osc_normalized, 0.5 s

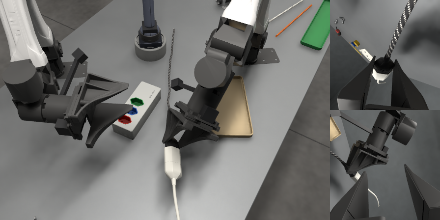R 357 -71 203, 23 97 2, 5 -4 100, 68. L 399 22 87, 56 -51 -65, 15 83 -53, 34. Camera 763 -32 683, -60 6 -79, 10 99 0

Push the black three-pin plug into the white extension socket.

[-0.002, -0.001, 0.000, 0.000, 0.000, 0.000, -0.82, -0.009, 0.109, -0.025, 0.448, -0.029, -0.179, 0.35]
